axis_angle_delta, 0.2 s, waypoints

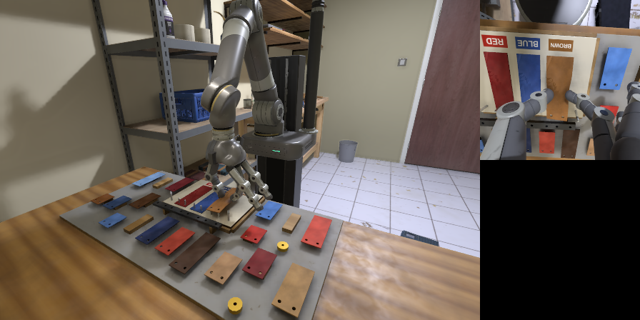R 523 91 74, -4 -2 -100, -2 100 -1, 21, tips 0 -24 176, 30 120 160, 0 20 178, -30 120 160. Base. Camera 1014 457 408, -79 -51 -35, -53 85 -3

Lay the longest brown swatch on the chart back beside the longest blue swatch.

position: 0.1 0.0 -0.5; rotation: -0.93 -0.37 -0.03 0.6; gripper: 0.6; thumb: 0.0 0.2 -0.1; index: 0.0 0.0 0.0; middle: 0.0 -0.3 -0.1; ring: 0.0 0.0 0.0
base: 0.0 0.0 0.0
